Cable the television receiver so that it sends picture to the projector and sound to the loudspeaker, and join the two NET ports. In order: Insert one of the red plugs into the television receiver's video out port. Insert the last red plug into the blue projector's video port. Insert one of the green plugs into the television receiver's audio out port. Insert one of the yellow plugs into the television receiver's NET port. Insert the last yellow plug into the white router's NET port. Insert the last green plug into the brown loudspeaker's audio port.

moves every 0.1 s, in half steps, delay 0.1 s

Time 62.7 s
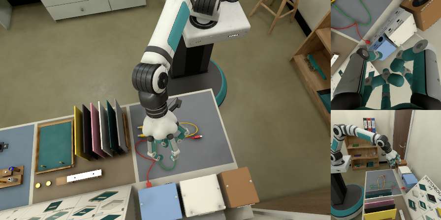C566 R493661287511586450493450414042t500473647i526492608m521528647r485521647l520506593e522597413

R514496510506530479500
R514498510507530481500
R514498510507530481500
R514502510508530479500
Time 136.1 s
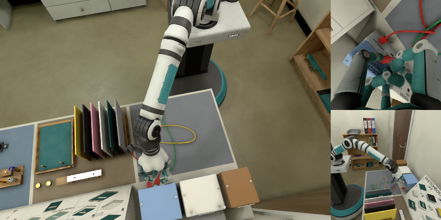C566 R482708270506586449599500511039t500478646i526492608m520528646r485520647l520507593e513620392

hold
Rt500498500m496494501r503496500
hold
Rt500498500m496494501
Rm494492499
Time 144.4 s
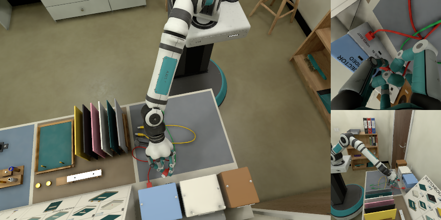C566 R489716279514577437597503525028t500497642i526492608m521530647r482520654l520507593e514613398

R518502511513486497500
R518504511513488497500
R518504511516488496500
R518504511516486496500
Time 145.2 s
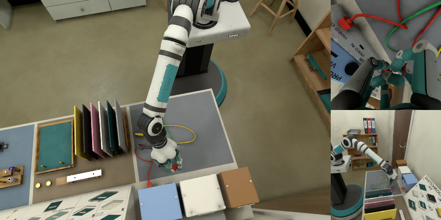C566 R497719284528588461590491543029t500501639i526492608m521530647r479521655l520507593e513618393

R518504511513488497500
R518504511515486498500
R518504509516486496500
R518504509514488495500
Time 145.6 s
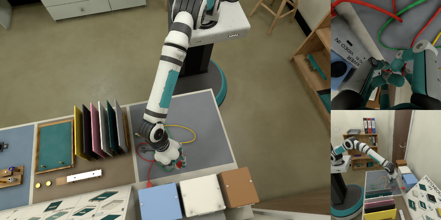C566 R502721286534591476584482552029t500502639i526492608m521530647r479521655l520507593e513625389

R522508510513488497500
R527514507513488497500
R529522506513488497500
R528528504511490497500
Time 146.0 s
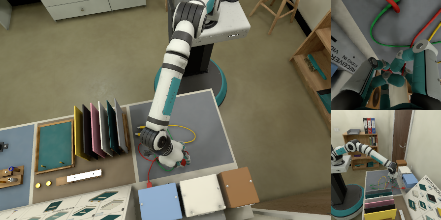C566 R507724288538592489578474557029t500502639i526492608m521530647r479521655l520507593e515631385

R524530503509492498500
R516524502
R506518502
R501508502500500500500
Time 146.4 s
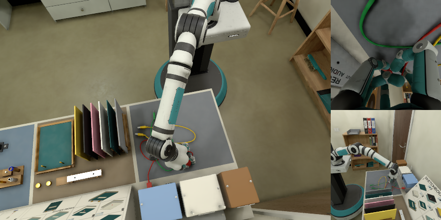C566 R511729289539592496575471559030t500502638i526492608m521530647r479521655l520507593e516636383

R499502502
hold
hold
hold
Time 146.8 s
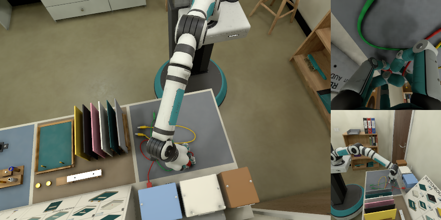C566 R511731289539592496575471559030t500502638i526492608m521530647r478521655l520507593e515637382

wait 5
R499500502
hold
hold
hold
Rt500497503r497508500
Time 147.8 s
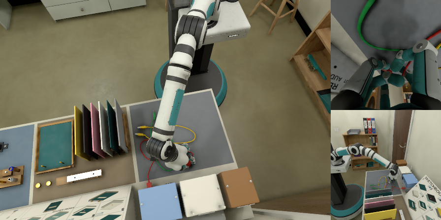C566 R511731289539592496575471559030t500502638i526492608m521530647r478521655l520507593e515637382

Rt500496504r500510500
Rt500497504r502511500
Rr500509499
Rt500501499r496507499
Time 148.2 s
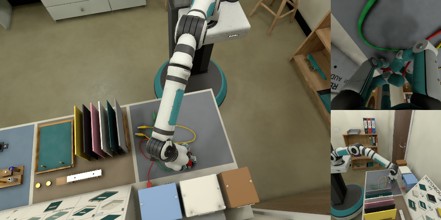C566 R511731289539592496575471559035t500499643i526492608m521530647r479532655l520507593e515637382

Rt500502498r494505499
Rr494505498
Rt500501499r494505498
Rr495506498
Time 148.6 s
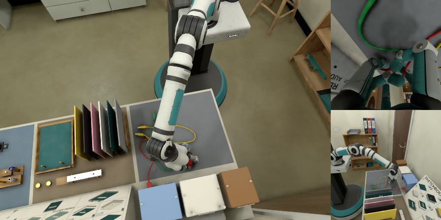C566 R511731289539592496575471559040t500501641i526492608m521530647r473538653l520507593e515637382

Rr495506498
Rr497505498
Rr499502498
Rm507509500r496506497
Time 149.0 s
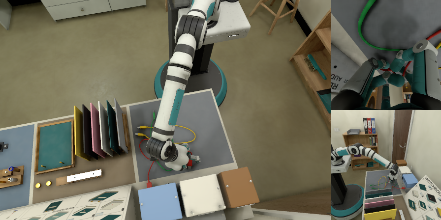C566 R511731289539592496575471559044t500501640i526492608m521530647r469543651l520507593e515637382

Rm508511501r496506497
Rm508511501r497504497
Rm508511500
Rm507509499
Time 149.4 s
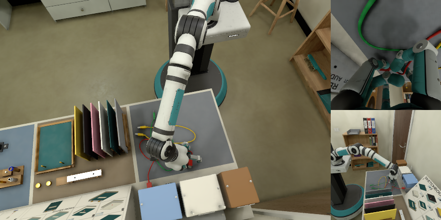C566 R511731289539592496575471559058t500501640i526492608m530542647r466548647l520507593e515637382

Rm505506499
hold
hold
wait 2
R494498500
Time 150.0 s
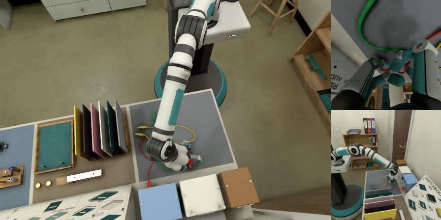C566 R511731289539592496575471559063t500501640i526492608m535548647r465548647l520507593e515637382

R485496500
R481488501
R482480503
R488470505
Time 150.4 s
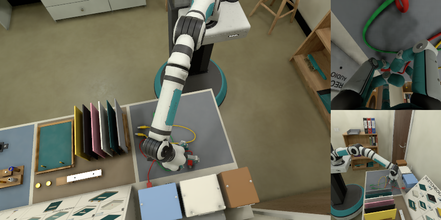C566 R508730288539592496575471559064t500501640i526492608m535548647r465548647l520507593e514638382

R493462504
R493460504
R495466505
R497478503
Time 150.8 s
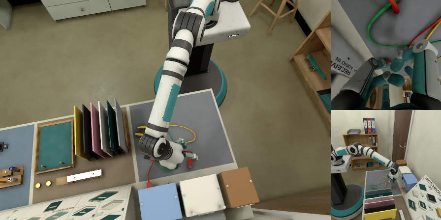C566 R506721289539592496575471559064t500501640i526492608m535548647r465548647l520507593e513634384

hold
hold
hold
hold
R503498503499508498500
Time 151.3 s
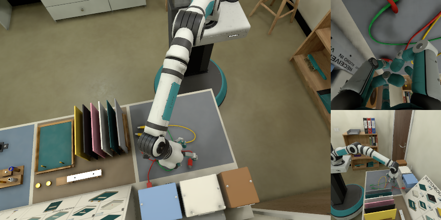C566 R506721289539592496575471559064t500501640i526492608m535548647r465548647l520507593e513634384

R505498504499516496500
R507498504499524496500
R512498503497528495500
R513498504498532493500
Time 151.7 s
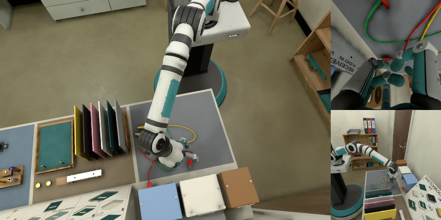C566 R507721289541590488583468546064t500501640i526492608m535548647r465548647l520507593e514628387

R513498504498532493500
R512498503497532495500
R512498503497532495500
R513498504498532493500
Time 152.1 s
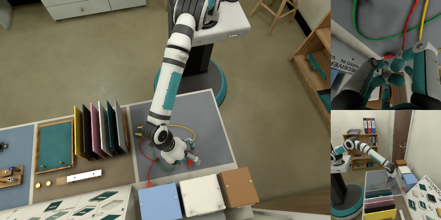C566 R510721289541588477590465524064t500501640i526492608m535548647r465548647l520507593e515621391

R513498504498532493500
R512498503498532493500
R512498503498530493500
R510498503499524496500
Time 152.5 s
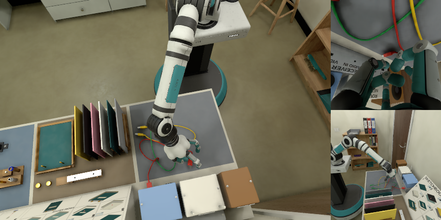C566 R513721289538586466592460503064t500501640i526492608m535548647r465548647l520507593e517615394

R508498502499516498500
R503498503498508499500
hold
R500498500500500500500
